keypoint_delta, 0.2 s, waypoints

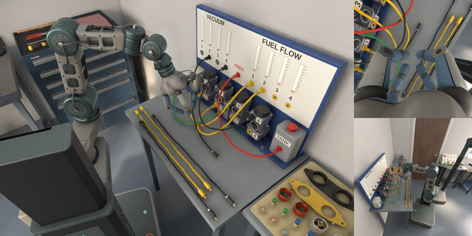R -3 601 674, 36 92 -16, -91 31 -29, 28, tips 0 -24 158, 23 0 157, 0 24 157, -24 0 157. Base. Camera 800, -5 70 72, 100 7 0

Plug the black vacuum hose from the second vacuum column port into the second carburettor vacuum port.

R507521462497493456485496472i500500500m500501500r500500500 B500500500
